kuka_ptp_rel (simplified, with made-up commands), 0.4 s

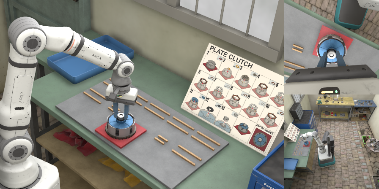R joints 33 7 119 0 54 132, 405 -224 97, 0 0 -100, -26 96 0, 28. Torso joints 345. Base. Camera -766 -903 1176, 72 37 -59, 48 -87 5

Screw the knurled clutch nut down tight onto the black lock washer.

PTP_REL {A1 0.18, A2 -0.01, A3 0.02, A4 0.40, A5 -0.12, A6 -0.25}
GRIP(60.0)
